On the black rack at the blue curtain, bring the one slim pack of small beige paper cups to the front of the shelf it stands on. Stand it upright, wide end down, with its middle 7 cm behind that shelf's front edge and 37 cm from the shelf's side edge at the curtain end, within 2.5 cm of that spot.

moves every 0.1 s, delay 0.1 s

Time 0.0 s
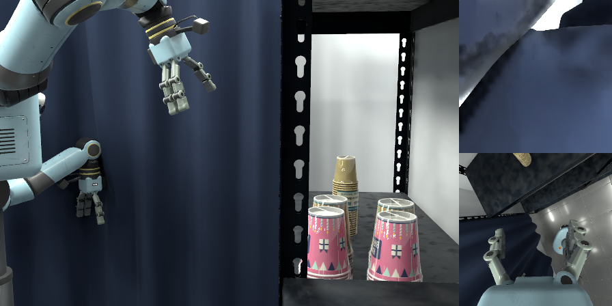C508 R488511528543590508454529416104e448466445 L395611663500600501564501423104e337581614

hold
R506504500498499499500
R515510500496498496500
R526516500494496494500
R535522500492494492500
R540526498491493490500
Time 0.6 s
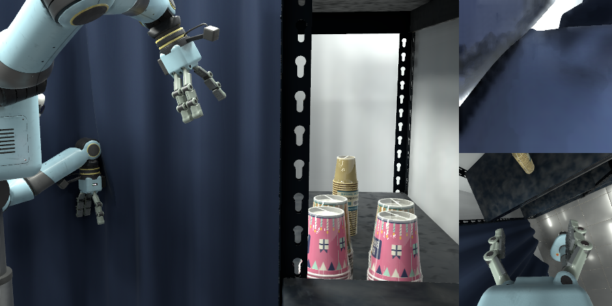C508 R498518528549587503461525411104e452466448 L395611663500600501564501423104e337581614

R542528498491493489500
R543528497491493489500
R542528497490492488500
R542528496490492488500
R542527494491492488500
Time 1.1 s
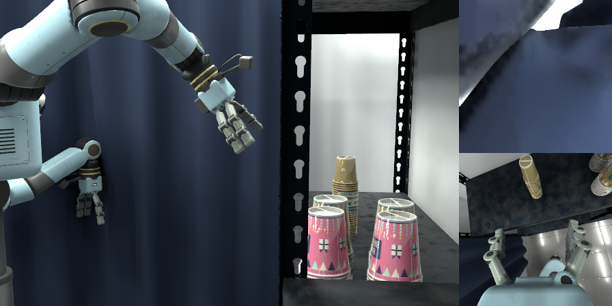C508 R521534526566575497479515403104e461469455 L395611663500600501564501423104e337581614

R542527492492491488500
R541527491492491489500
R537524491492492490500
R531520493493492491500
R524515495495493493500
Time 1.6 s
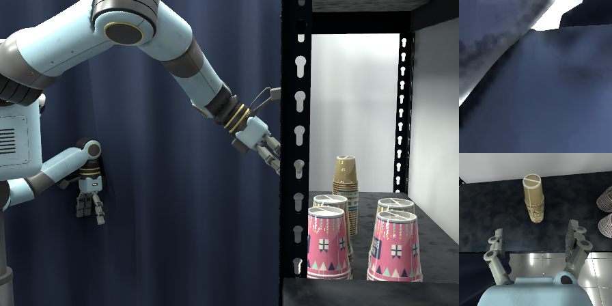C508 R542548522579562499496503400104e467472461 L395611663500600501564501423104e337581614

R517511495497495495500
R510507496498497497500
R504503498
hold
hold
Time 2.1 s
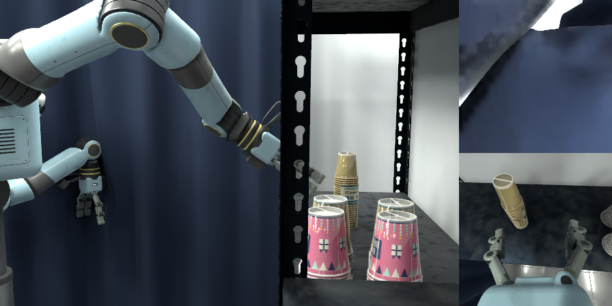C508 R547552521582558501501500400104e469473463 L395611663500600501564501423104e337581614

hold
hold
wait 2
R506502507500499499500
R513505515500498499500
R519509523500497500500 L500500501
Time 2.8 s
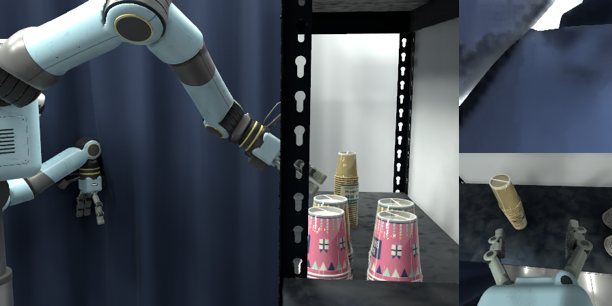C508 R550553523582557502502500400104e472467472 L395611662500600501564501423104e337581614

R524511526500497500500
R527512525500497500500
R528511523500496500482
R527508518500496500500
R524506512501497500500
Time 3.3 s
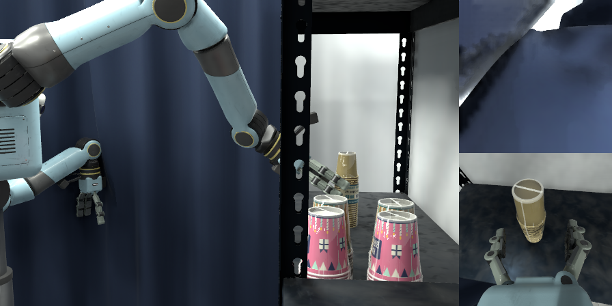C508 R564560536582557507508500400091e480464501 L395611663500600501564501423104e337581614

R519503506501498500500
R514501503500498500500
R507499501
hold
R500499499
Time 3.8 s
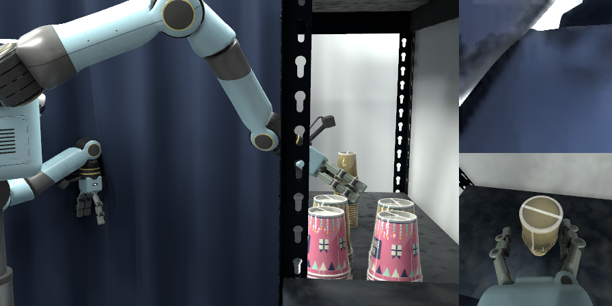C508 R571561538581558509511500401086e481466506 L395611663500600501564501423104e337581614

R500499499500500500460
R500500500500500500460
R500500500500500500460
R499499500500500500464
hold
hold
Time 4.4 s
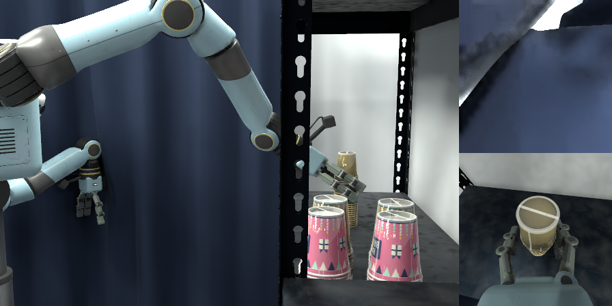C508 R571561538581558509511500401050e481466505 L395611663500600501564501423104e337581614

hold
R500500500
R500497500500500500493
R500491499500500500504
R497486498
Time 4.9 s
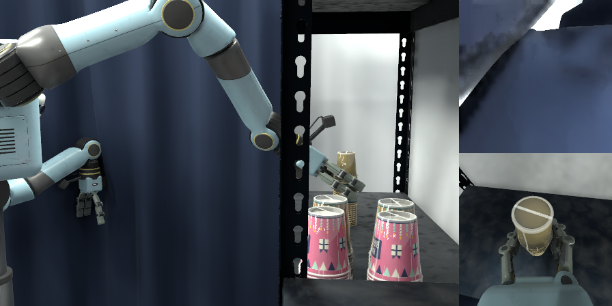C508 R571560538581558509511500401048e481465505 L395611663500600501564501423104e337581614

R491485496
R490488496
R495494498
hold
hold
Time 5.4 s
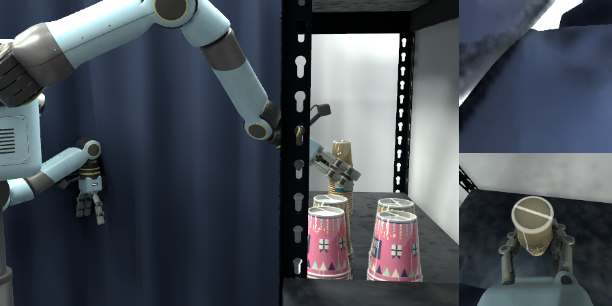C508 R568555536581558509511500401048e479462500 L395611662500600501564501423104e337581614

hold
hold
hold
hold
hold
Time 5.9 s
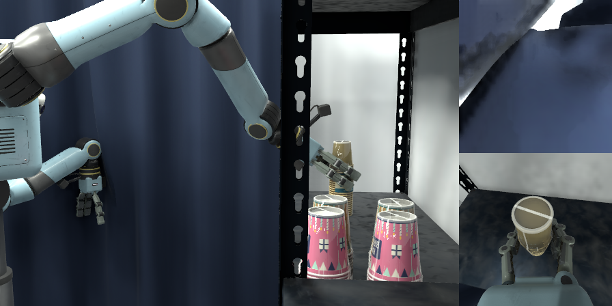C508 R568555537581558509511500401048e479462500 L395611663500600501564501423104e337581614

hold
hold
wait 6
R489496495
R478493490
R471496487500499500500
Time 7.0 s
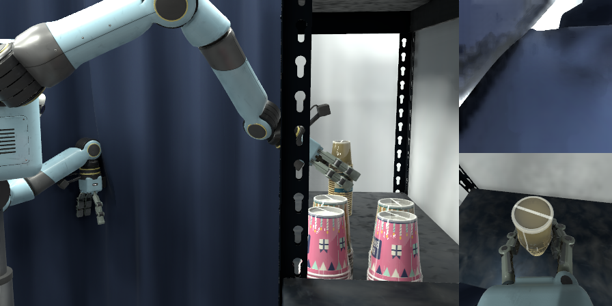C508 R565554536581558509511500401048e477461494 L395612663500600501564501423104e337581614

R470504487
R477512491500499500500
R487518495500499500500
R494518498
R498514499
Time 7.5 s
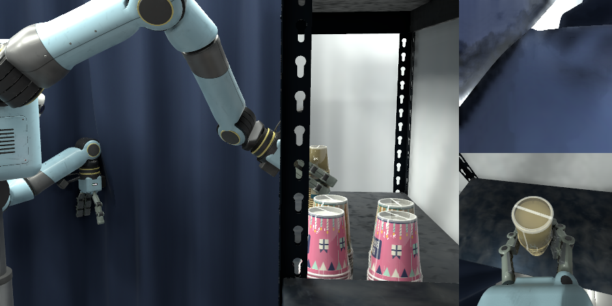C508 R554559531581557511513500401048e476465484 L395611663500600501564501423104e337581614

R499507500
hold
hold
hold
hold
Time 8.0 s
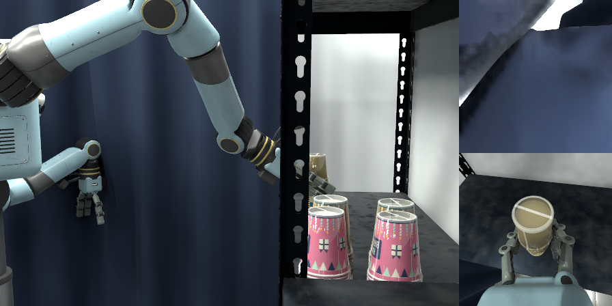C508 R553561531581557511513500401048e477466485 L395611663500600501564501423104e337581614

hold
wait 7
R499503499500500501527
hold
hold
hold
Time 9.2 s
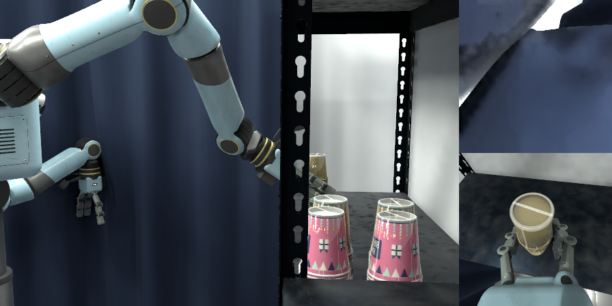C508 R553562531581558511513500401068e477466485 L395611663500600501564501423104e337581614

hold
hold
R498498500500500500528 L498503496500500499500
R493496499500501500500 L492512485500499496500
R485493498500502500500 L484521474499498493500
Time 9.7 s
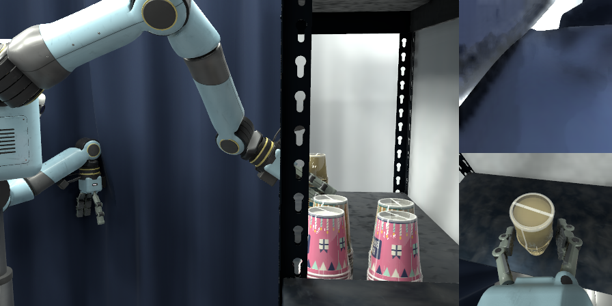C508 R553561531581558511513500401080e477466483 L394613661501600501564500423104e334582611

R477490496500503499500 L479523465499497490500
R473488496500503500500 L476521460498496489500
R471488498500503500500 L475516456498495488500
R471488499500504500500 L474511456497494488500
R472488499500504500500 L474504458497494488500
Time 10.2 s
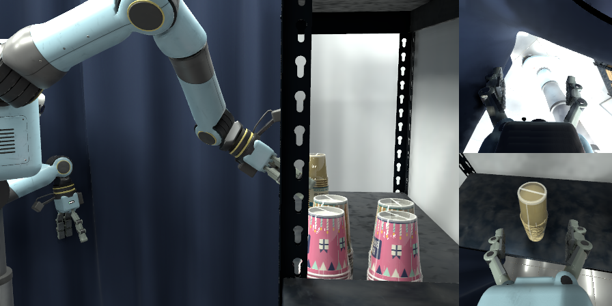C508 R540555530582557506508500400103e472467472 L383623641520598499568485428104e308580588

R474488500500503500500 L476499462497494489500
R479491501500502500500 L480494467497493491500
R485494501500502500500 L485493474497494493500
L492496487498497496500
R499499500 L497499497
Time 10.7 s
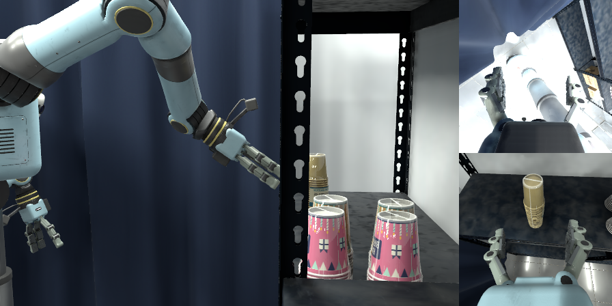C508 R528550530582557502503500400103e470467468 L372622623537593498572470437104e290569572

hold
hold
hold
L500500500
hold
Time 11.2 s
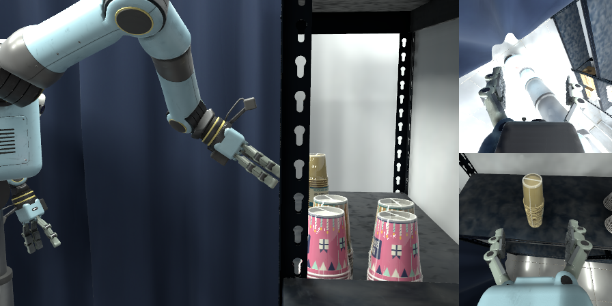C508 R528550530582557502503500400103e469468467 L372622623537593497571470437104e290569573

hold
hold
hold
hold
hold
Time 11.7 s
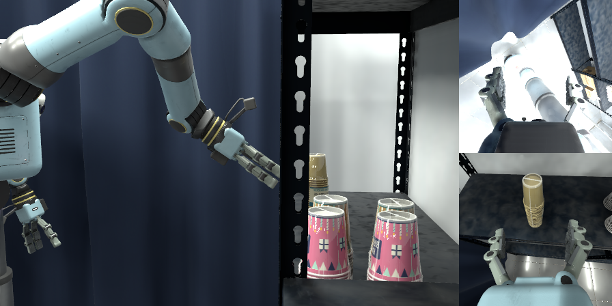C508 R528550530582557502503500400103e469468467 L372622623537593497571470437104e290570573

hold
hold
hold
hold
hold
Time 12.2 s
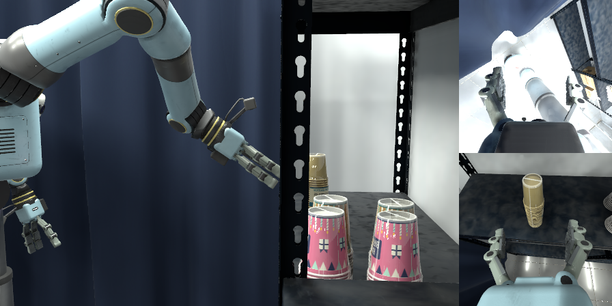C508 R528550530582557502503500400103e469468467 L372622623537593497571470437104e290570573

hold
hold
hold
hold
hold
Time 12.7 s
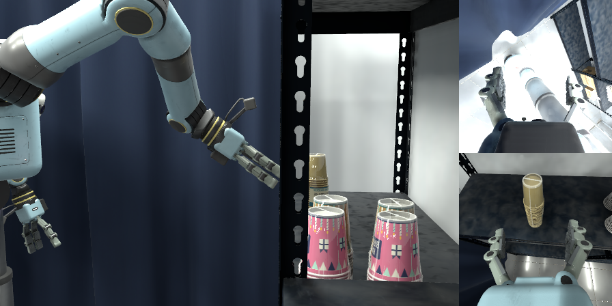C508 R528550530582557502503500400103e469468467 L372622623537593497571470437104e290570573

hold
hold
hold
hold
hold
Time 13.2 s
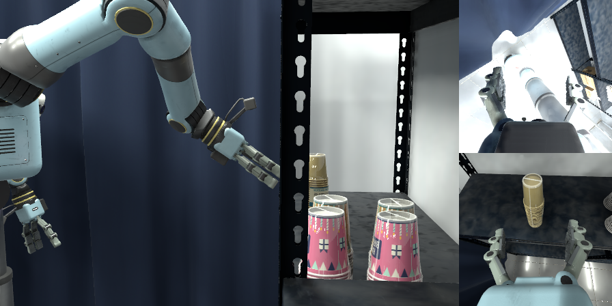C508 R528550530582557502503500400103e469468467 L372622623537593497571470437104e290570573

done
